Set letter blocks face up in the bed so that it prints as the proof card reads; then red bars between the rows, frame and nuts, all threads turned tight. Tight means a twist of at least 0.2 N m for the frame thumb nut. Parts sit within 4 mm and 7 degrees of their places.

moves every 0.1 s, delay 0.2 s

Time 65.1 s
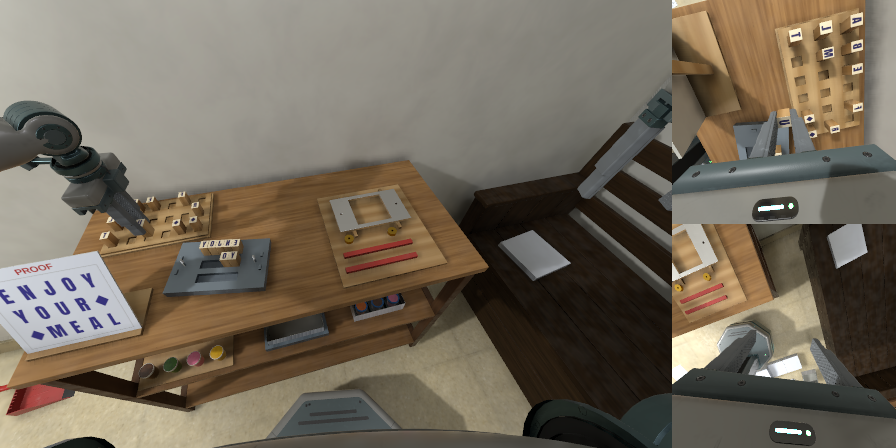C549 R611567325500600500597500477102e662538268 L386619350498600507484493598023e340544275

L578505474503506499500
L568510477503506499500
L550517483
L533522489
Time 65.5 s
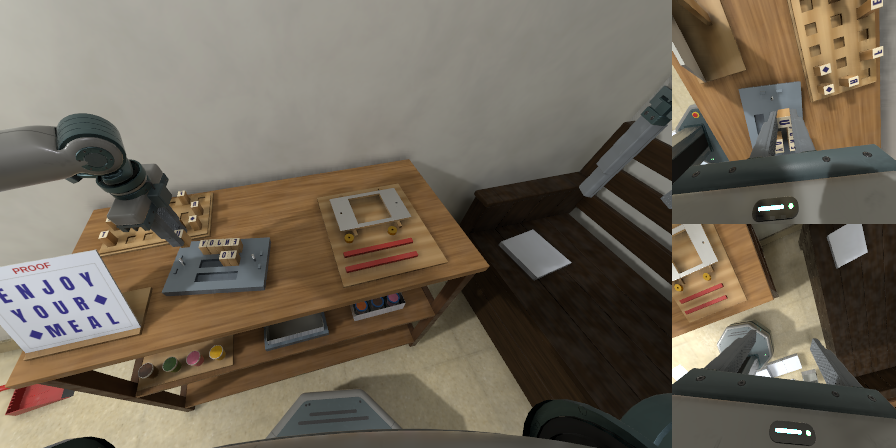C549 R611566325500600500597500477102e662537268 L412619342498599511491488599023e345543285

L518526494
L510526497
L504518499
L502510499
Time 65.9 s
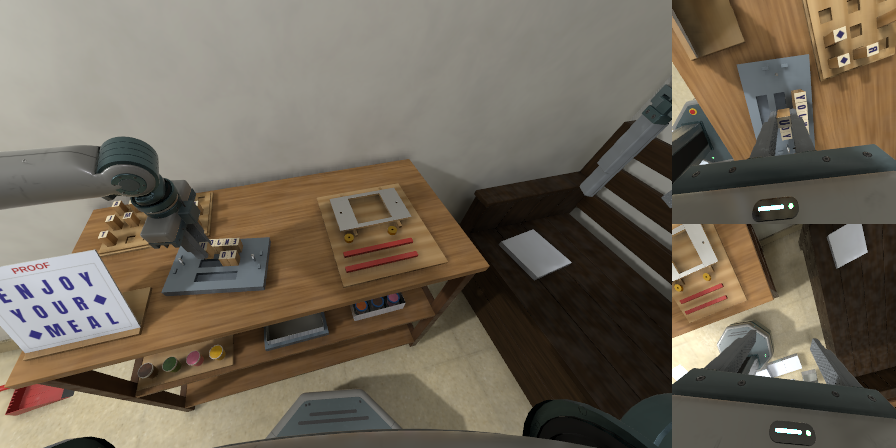C549 R611566325500600500597500477102e662537268 L420627340499599512493488599023e348546291

hold
hold
hold
hold
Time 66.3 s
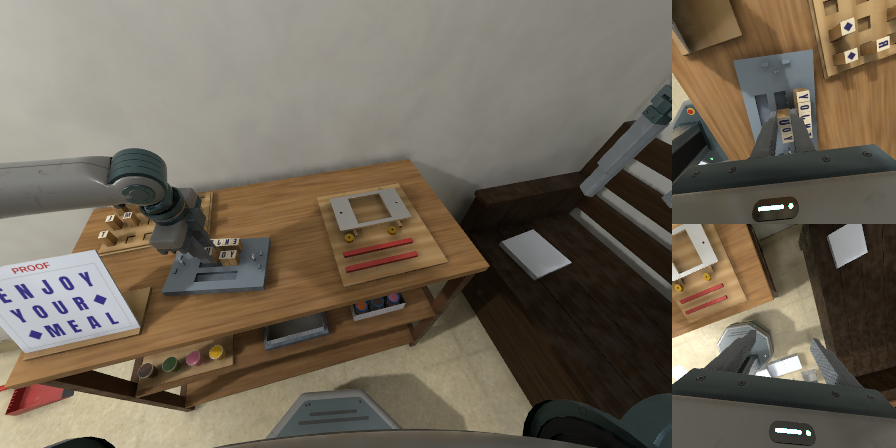C549 R611566325500600500597500477102e662537268 L421630340499599512493488599023e348548291

L501501500
L502503500
L504504500
L504505499
L503506499
L502506499
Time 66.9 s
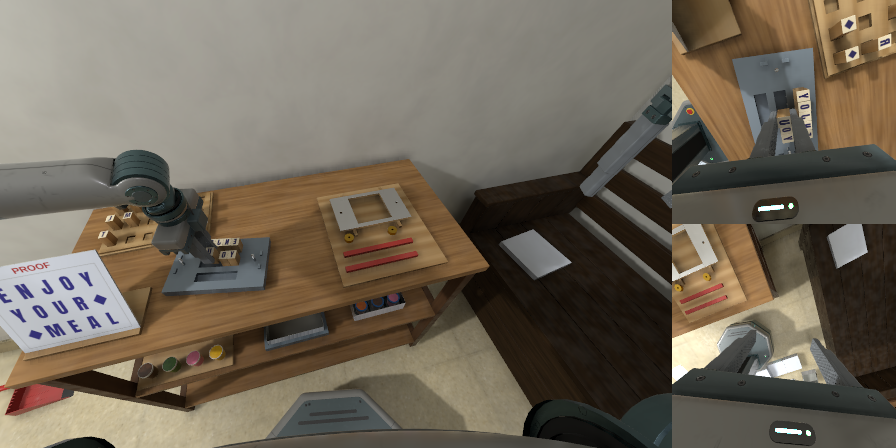C549 R611566325500600500597500477102e662537268 L422631340499599512493488599023e349548292

L501505498
L500503497
L499502497499501500500
L499501499495501500500
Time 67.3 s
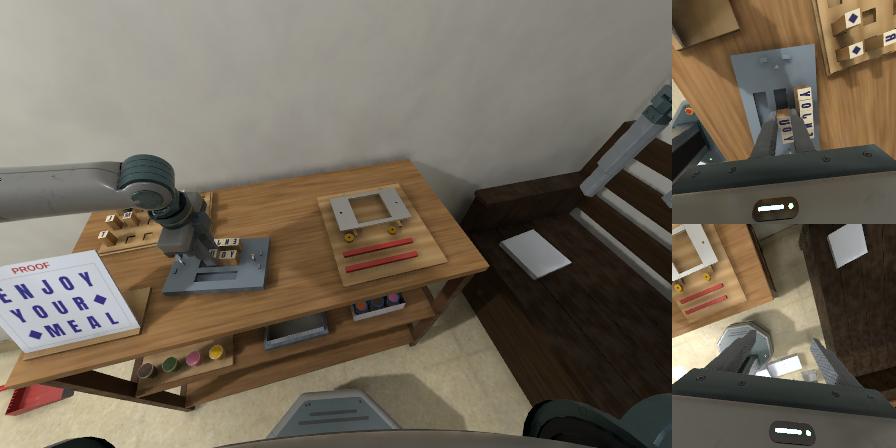C549 R611566325500600500597500477102e662537268 L423633340499599512493488599023e349549293

L499501500492500500500
L500502501490500500500
L500503501492500500500
L501504501
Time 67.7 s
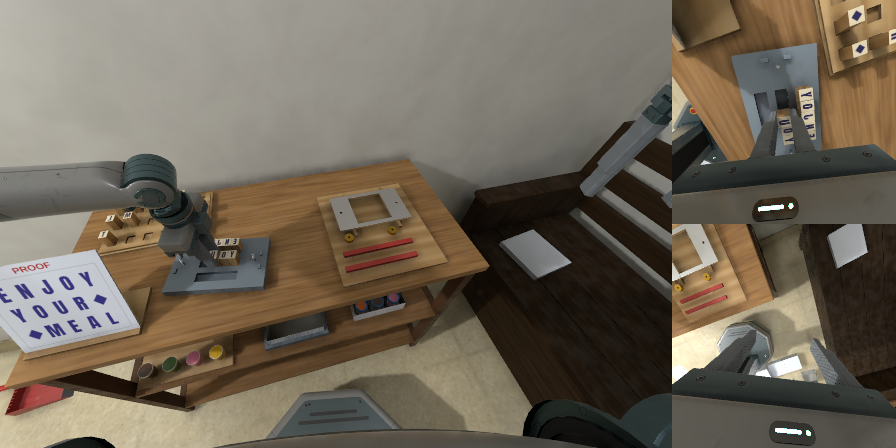C549 R611566325500600500597500477102e662537268 L422633340499600506493494600023e351549295

L501504500
L501505500
hold
hold
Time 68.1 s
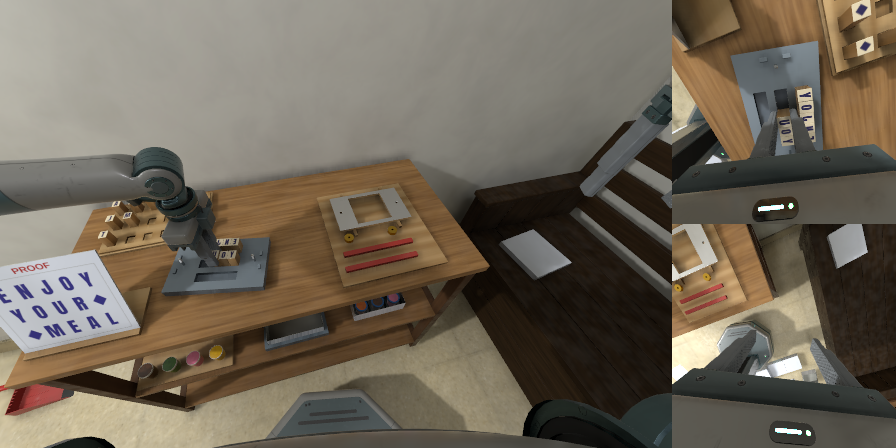C549 R611566325500600500597500477102e662537268 L423635340499600501494499600023e352550297

hold
L500500499
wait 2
L500500499500500499510
L500500499500500499506
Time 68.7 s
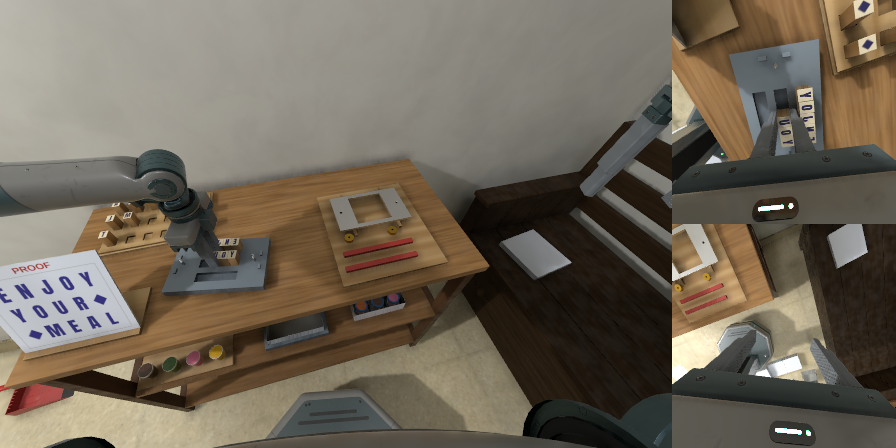C549 R611566325500600500597500477102e662537268 L423636340499600501494499600023e352550297

hold
hold
L499492499
L499479499
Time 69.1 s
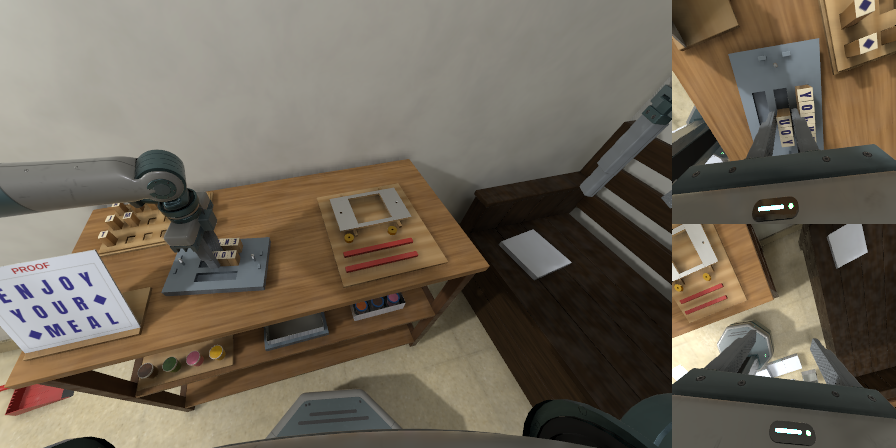C549 R611566325500600500597500477102e662537268 L423636340500600500494499600029e352550297

L495469506500499500500
L489466516500497500500
L478472532500495500504e503485502
L466482550500494500500e504488504
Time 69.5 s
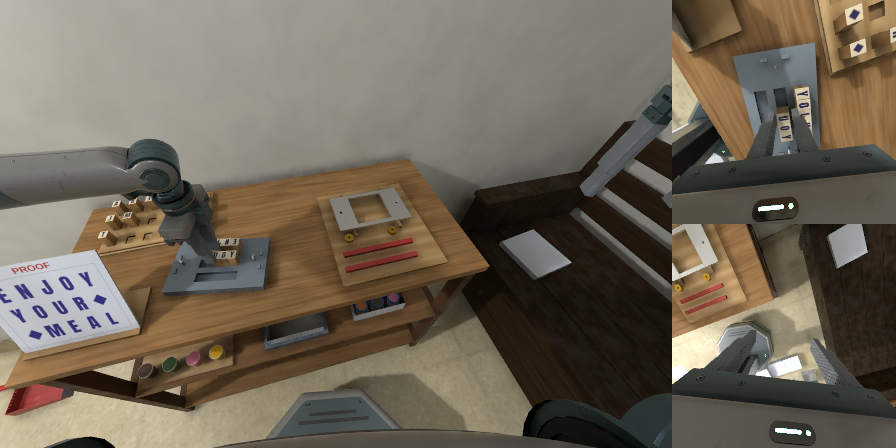C549 R611566325500600500597500477102e662537268 L422628342500600501493499600029e351547296

L457490563500493500503
L452495570500492500500
L451498572500492500500
L451502572501492500500
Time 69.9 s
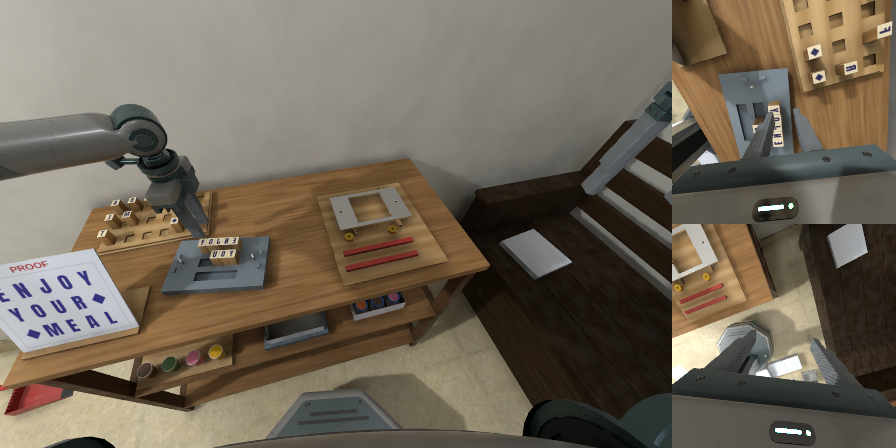C549 R611565325500600500597500477102e662537268 L410622361500600500485500599036e353543298

L457507563501493501504e521506525
L466513549501494501500
L478514532502495501500
L488511516502497501500
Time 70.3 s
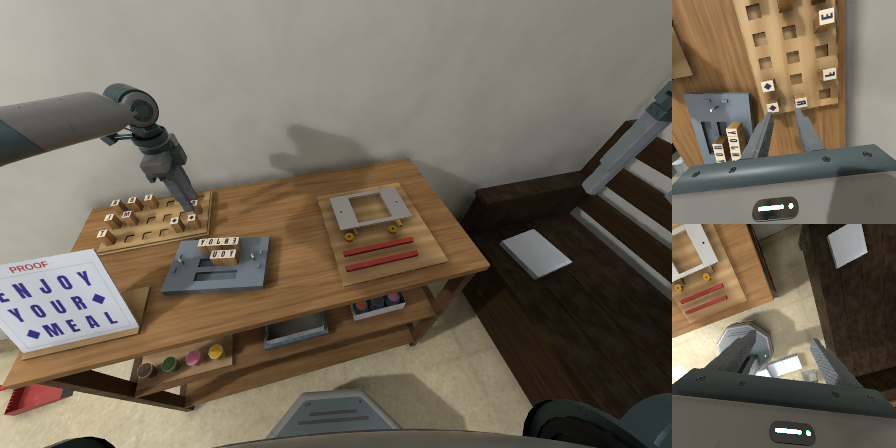C549 R611566325500600501597500477102e662537268 L396625382501600499477501597040e359546305

L494505506
hold
hold
hold
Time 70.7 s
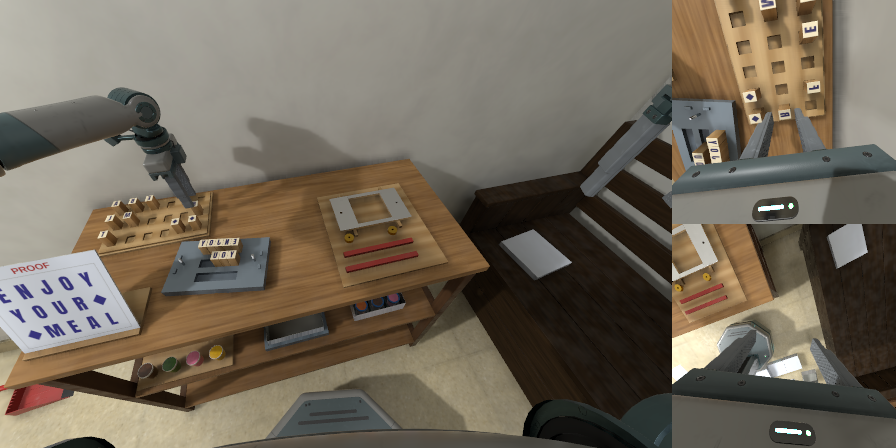C549 R611566325500600500597500477102e662537268 L393628386500600500475500597040e361548307

L500509500
L500517500500500500494
L500523499
L499522499
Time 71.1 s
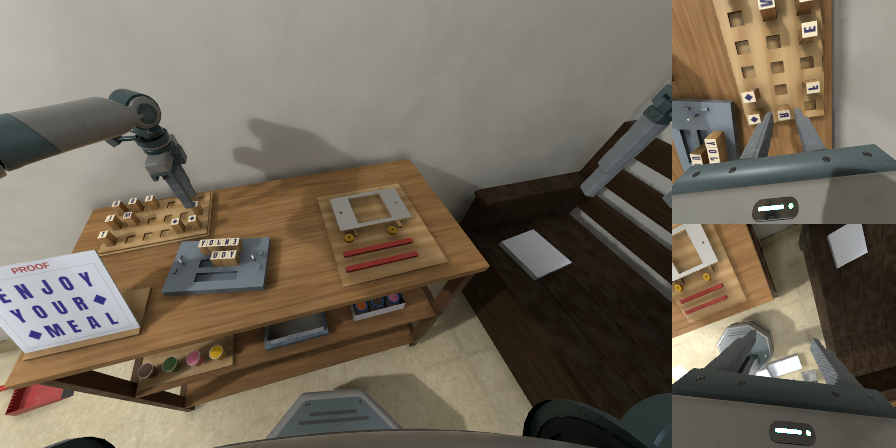C549 R611566325500600500597500477102e662537268 L393630386500600500474500597034e361549308

L499515499
L500508499
hold
L500500499500500500481
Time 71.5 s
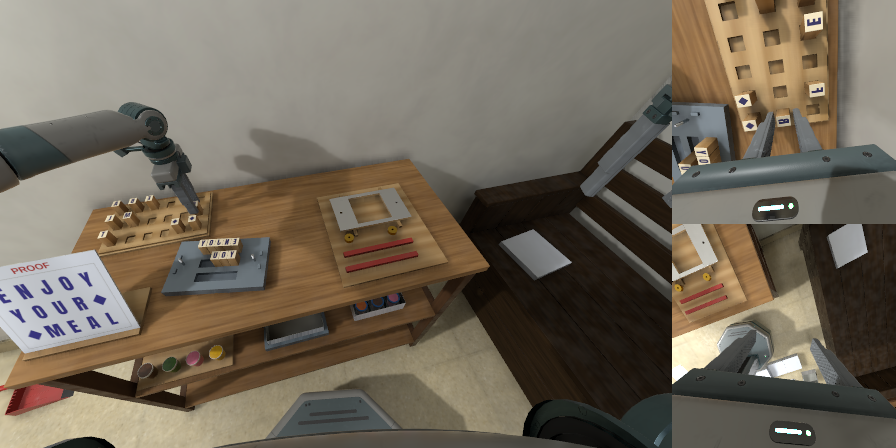C549 R611566325500600500597500477102e662537268 L393636386500600500474500597034e362552308

hold
hold
hold
hold
L500499499500500500490
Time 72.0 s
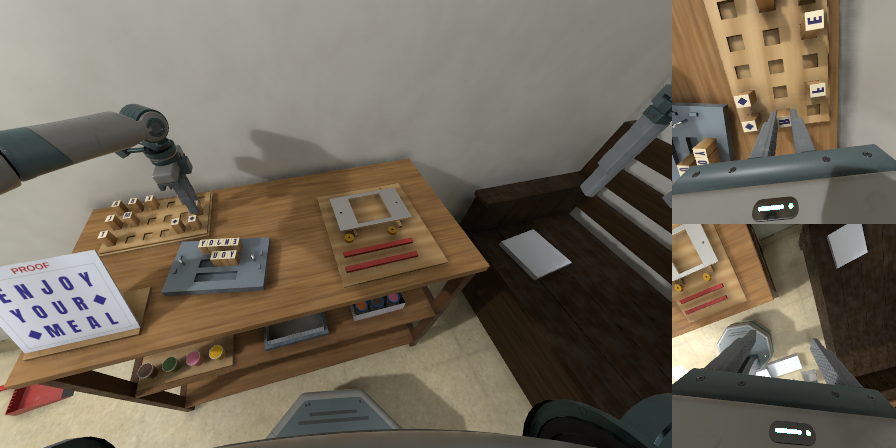C549 R611566325500600500597500477102e662537268 L393636386500600500474500597023e362552308

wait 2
L500485499
L500470498e500485500
L501457495e498478498
L504454489500501500500
L511460474502503500500
L519469457503506500500
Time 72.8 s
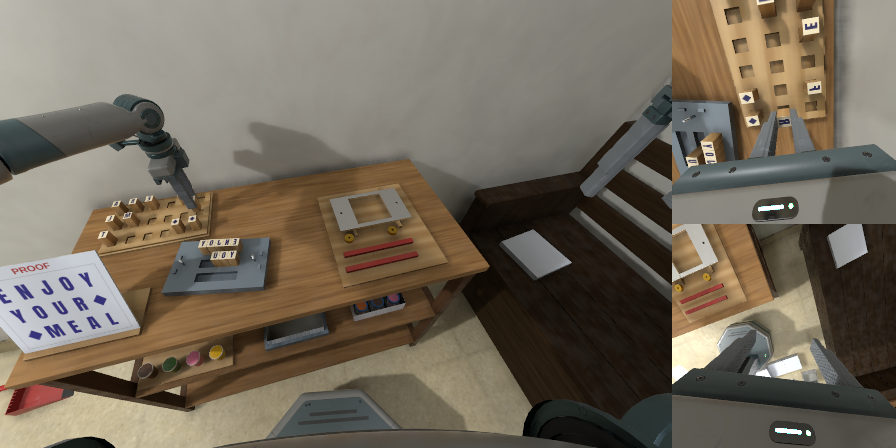C549 R611566325500600500597500477102e662538268 L393628386500600500475500597023e361546307

L526482441504507501500
L531491430504508501500e473494464
L534497424504508500500e475496464
L535501423504509500500
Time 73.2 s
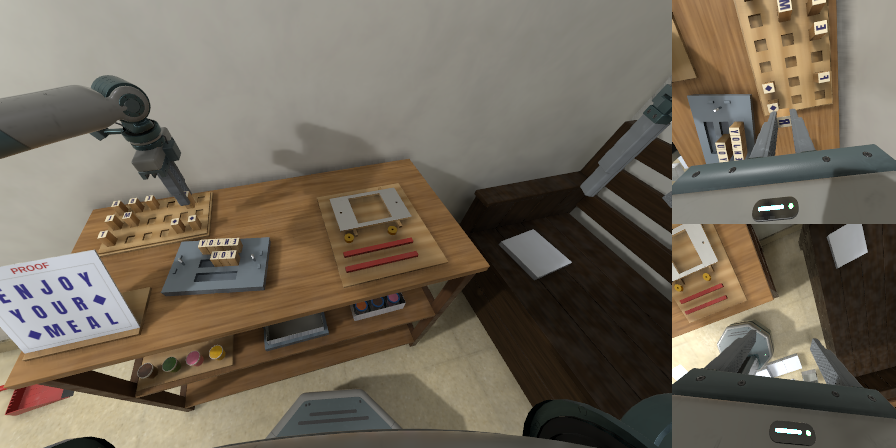C549 R611566325500600500597500477102e662537268 L399618372499600505480495598023e352542296

L533506428504508500500
L529511438503507500500
L522517455502505500500
L516522472
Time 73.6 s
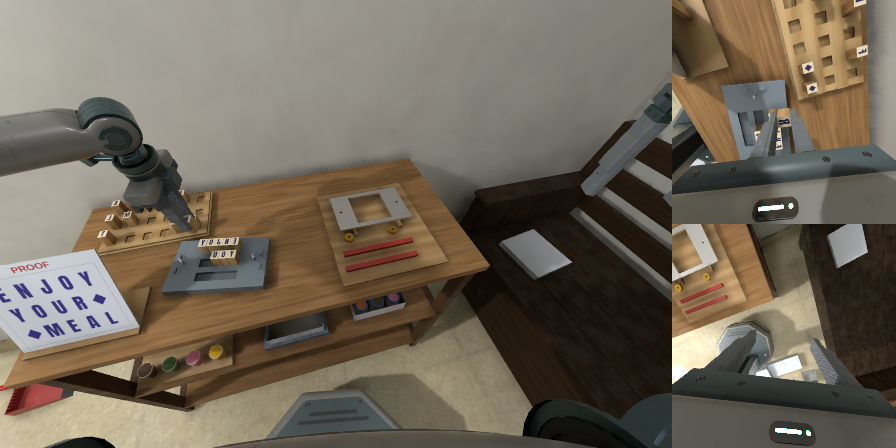C549 R611566325500600500597500477102e662537268 L410618349498599511490489599023e346542287

L510526486
L506526493
L503518497
hold
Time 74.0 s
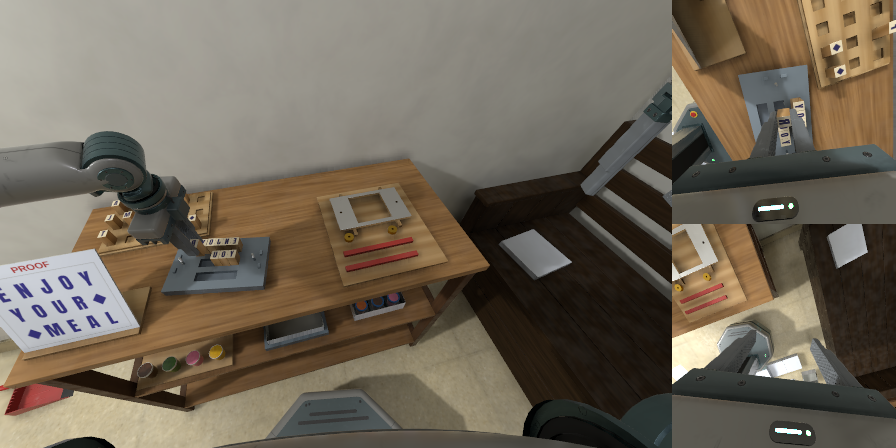C549 R611566325500600500597500477102e662537269 L415625340498599512493488599023e346546287

L501503499
hold
L500500499
hold
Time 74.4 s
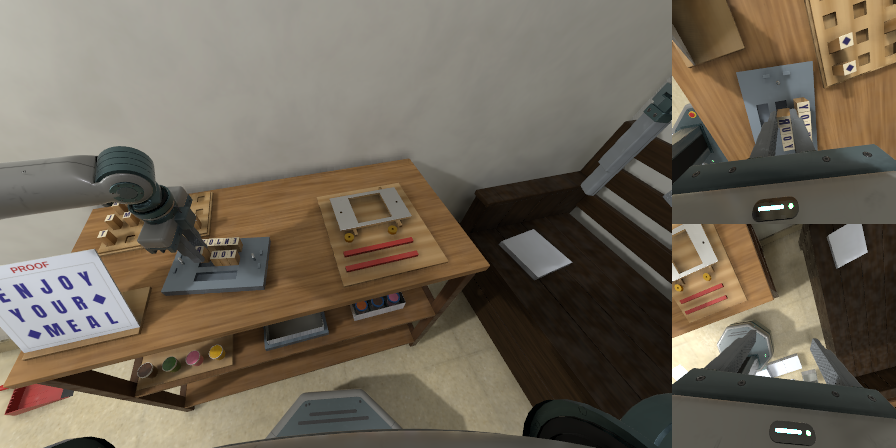C549 R611566325500600500597500477102e662537268 L416629340498599512493488599023e346548287

L500500499
L502502499
L503504499
L504505499
L503505499
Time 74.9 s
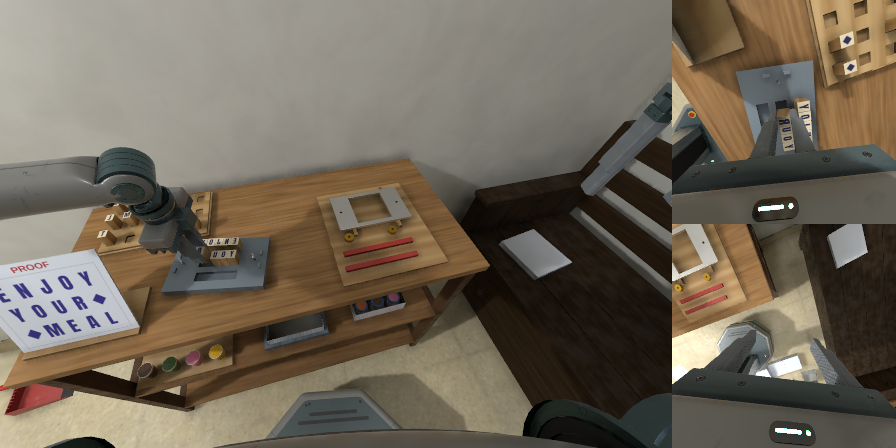C549 R611566325500600500597500477102e662537268 L417629340498599512493488599023e346548288

L502506498
L501506498
L501505498e502499503
L501503497
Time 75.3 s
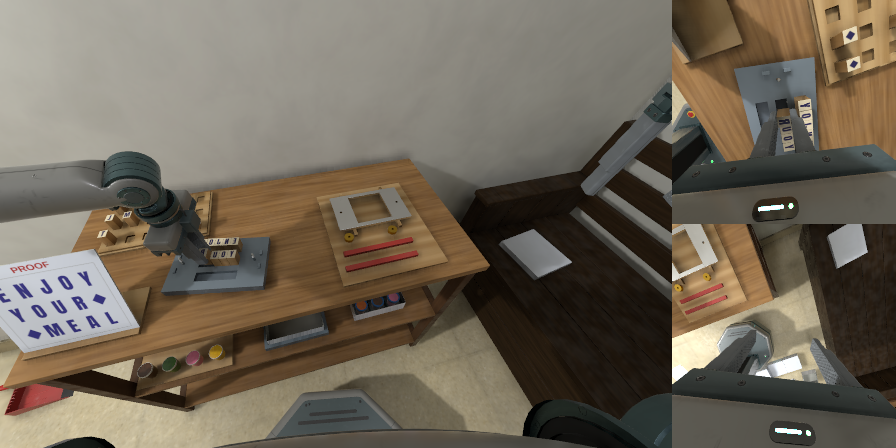C549 R611566325500600500597500477102e662537268 L417631339498599512493488599023e347549289

L500501498497500500500
L500500499494500499500
L499501501491500499500
L500502501491500499500
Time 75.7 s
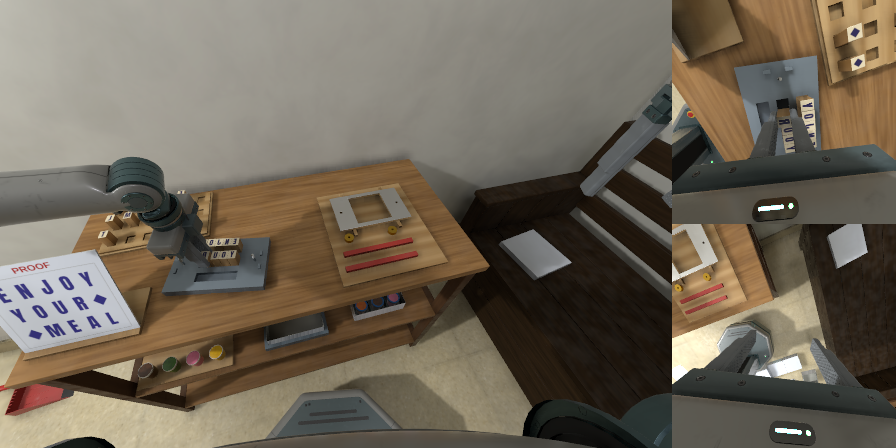C549 R611566325500600500597500477102e662537268 L418633339498599510493490599023e347549290

L500503501493500500500
L501504500
L501505500
L501505500
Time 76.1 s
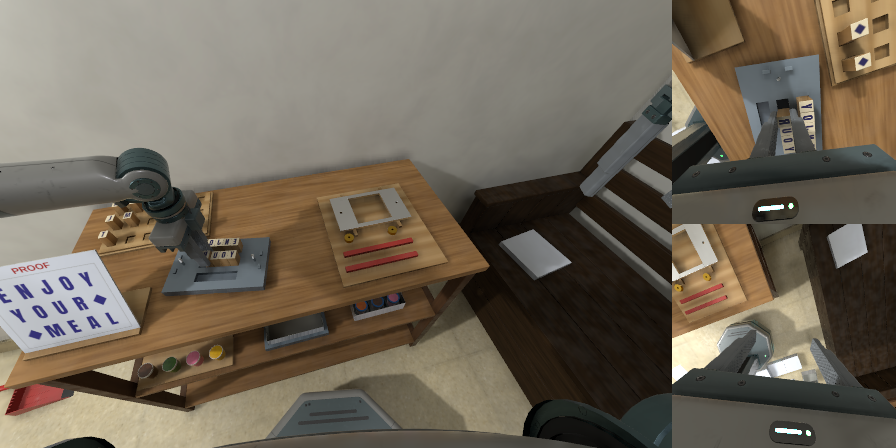C549 R611566325500600500597500477102e662537268 L418634340499600501493499600023e349549293

hold
hold
hold
L499500499500500500510
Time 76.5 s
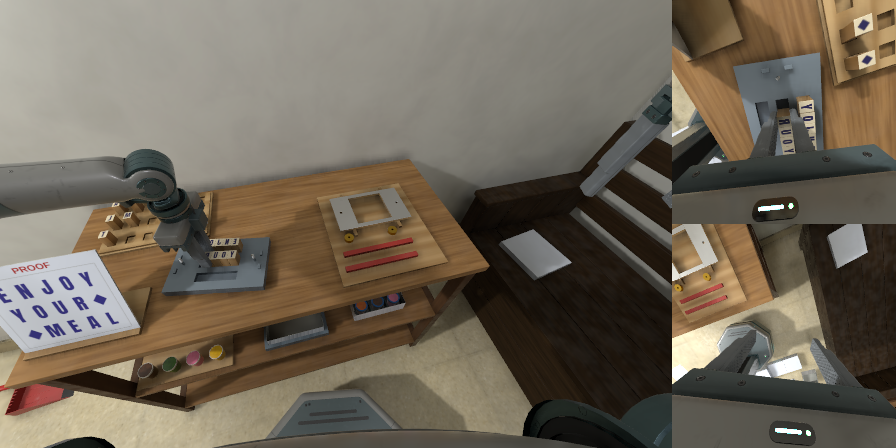C549 R611566325500600500597500477102e662537268 L418636340499600500493500600023e350549294

L499500499500500500506
L499499499
L500488499
L499475500
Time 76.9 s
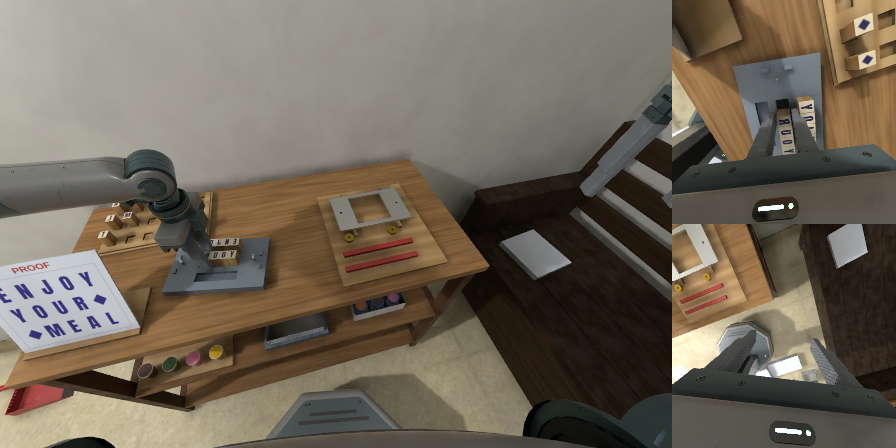C549 R611566325500600500597500477102e662537268 L418636340499600500493500600029e350550294

L494467509500498499500
L486467519500496499505
L473476537500494500500
L463485553500492500505e505492507
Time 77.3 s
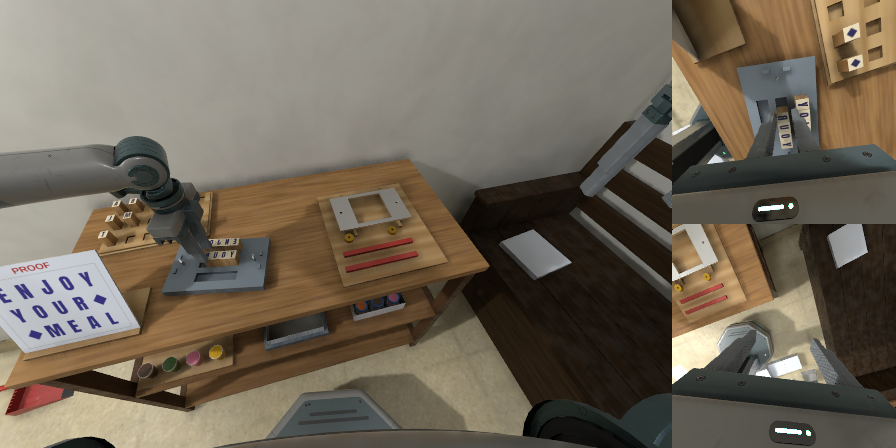C549 R611566325500600500597500477102e662537268 L416627342500600500491500600032e349546293

L456495562500491500500e509497513
L455501564501490500500e512499517
L461509554501491500500
L471514540501492500500
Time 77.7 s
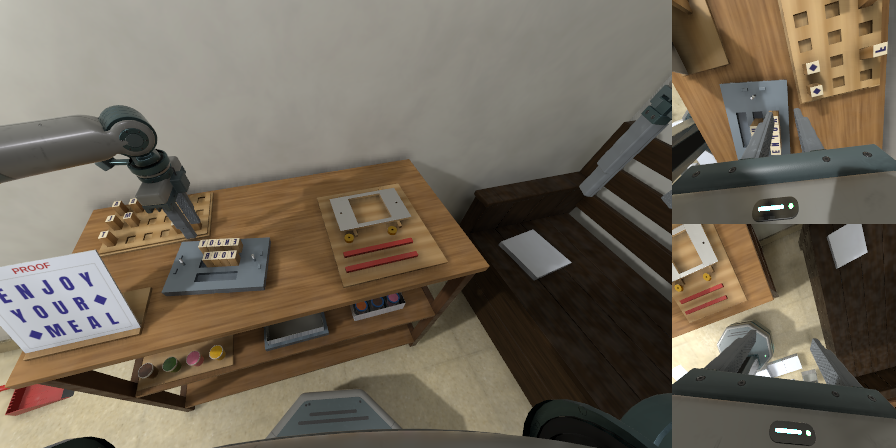C549 R611567325500600500597500477102e662537268 L404624361500600499482501598037e351545295

L482512523
L491507511501497501503
hold
L499501500
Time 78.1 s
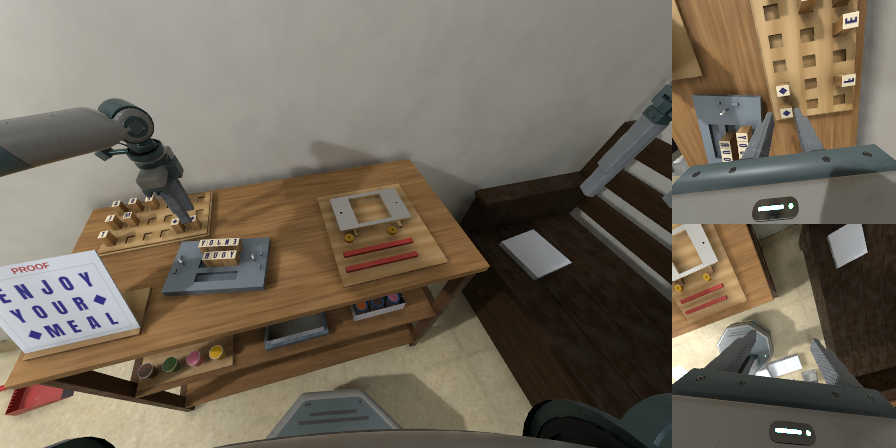C549 R611566325500600500597500477102e662537268 L397628371501600499475501597041e354546299

hold
hold
hold
hold
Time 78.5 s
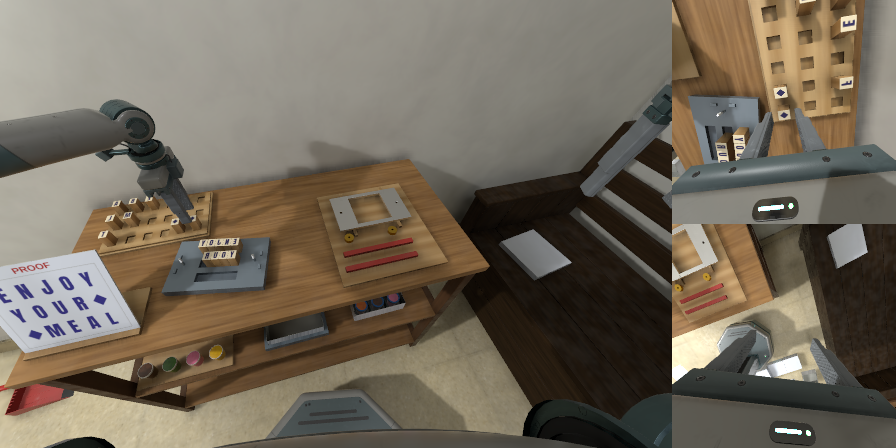C549 R611566325500600500597500477102e662537268 L396628372500600500474500597040e354546299

L500508499501500500497
L500516499
L500522499500500500496
L500522499
L500515500
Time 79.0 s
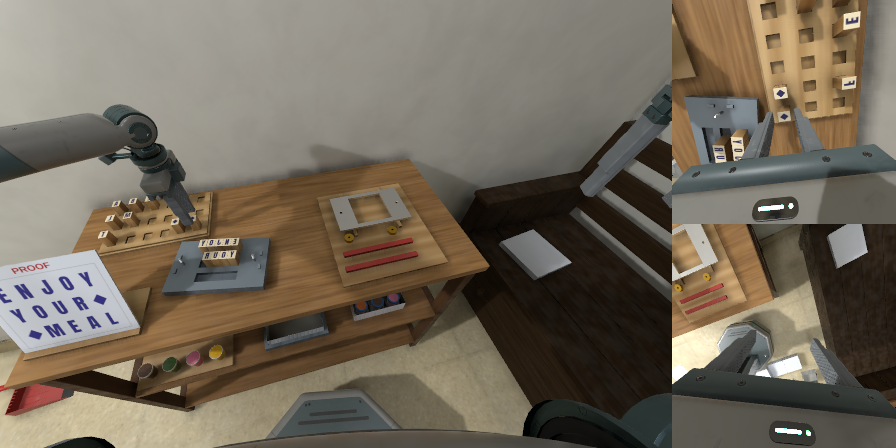C549 R611566325500600500597500477102e662537268 L396632371500600500474500597033e354548299

L500508499
hold
L500500499501500500481
hold
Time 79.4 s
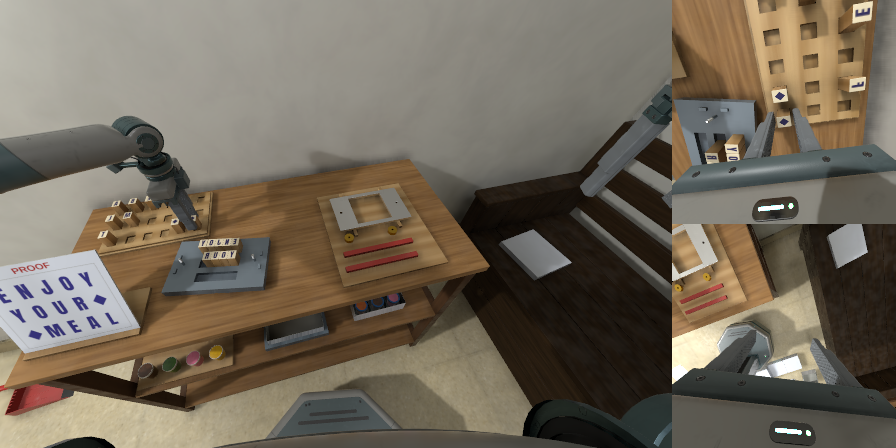C549 R611566325500600500597500477102e662537268 L396636372500600500474500597033e354550300

hold
hold
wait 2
L499485499
L500471499
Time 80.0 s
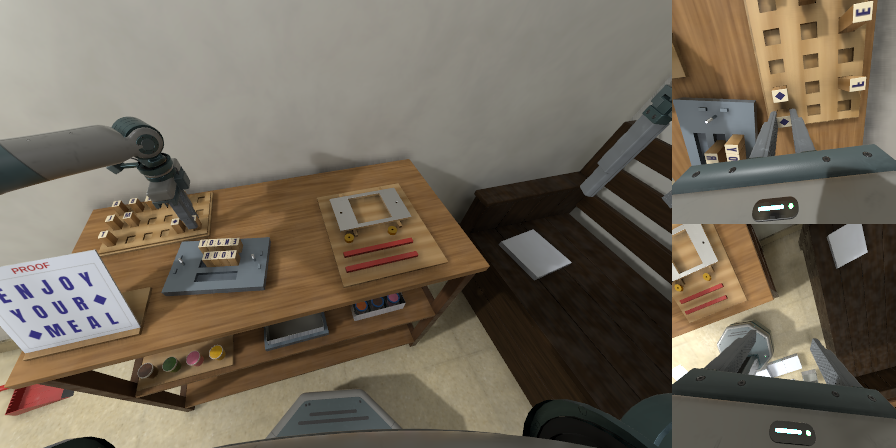C549 R611566325500600500597500477102e662537268 L396637372500600500474500597023e354550300

L501458496e499480498
L503454490500501500500
L508459475502504500500
L515469459504508501500
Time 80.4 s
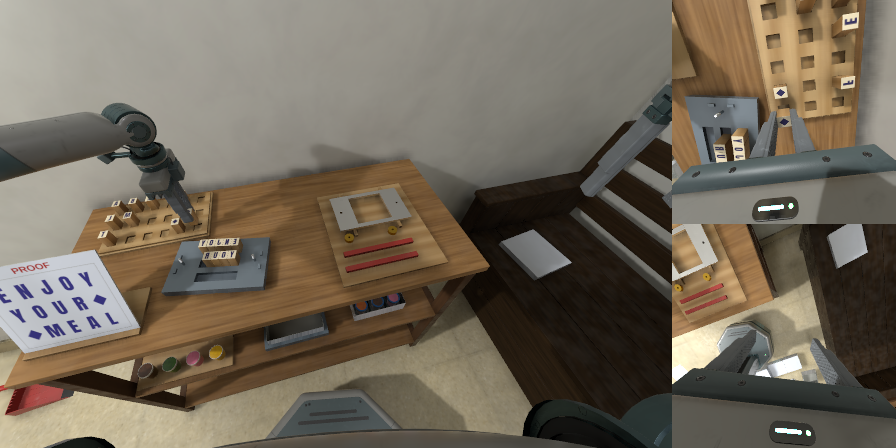C549 R611566325500600500597500477102e662537268 L397626371500600501475499597023e353545298

L521482442505510501500
L525492433506511501500e477498463
L526502434506511501500e481502468
L524510442505510500500e486506475
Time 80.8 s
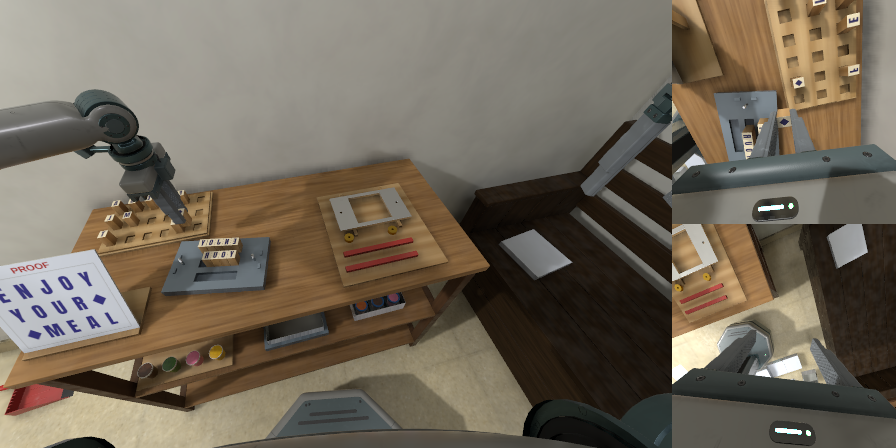C549 R611566325500600500597500477102e662537268 L403618355498600507484493598023e347542288

L518518458503507500500e492508486
L513523474
L508525487
L505525494
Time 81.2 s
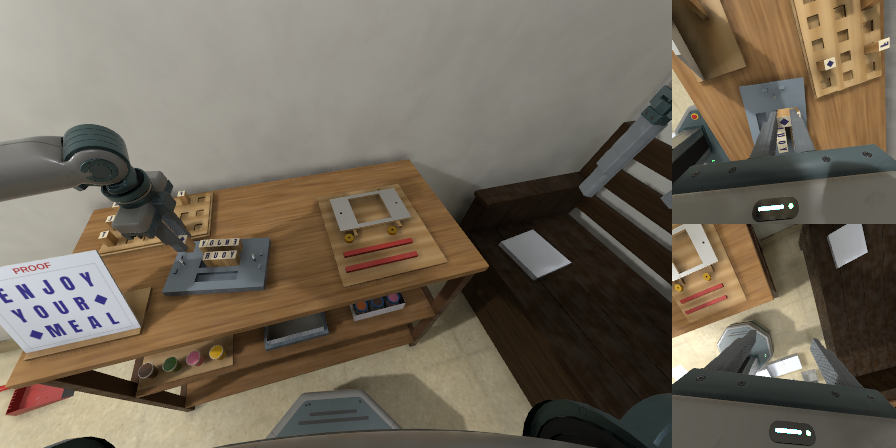C549 R611567325500600500597500477102e662538268 L409623341498599512493488599023e343545282

L503517497
L502509498
hold
hold
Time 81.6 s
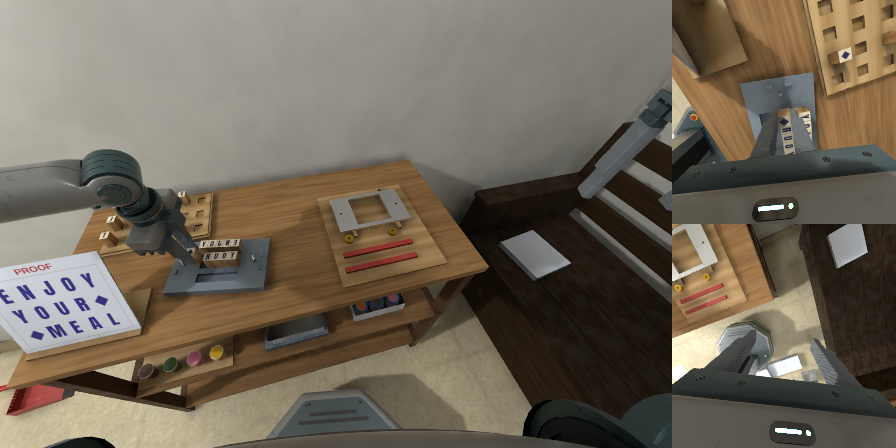C549 R611567325500600500597500477102e662538268 L411630339499599512493488599023e343548282

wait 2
L501501500
L503502500
L505504500
L505504500
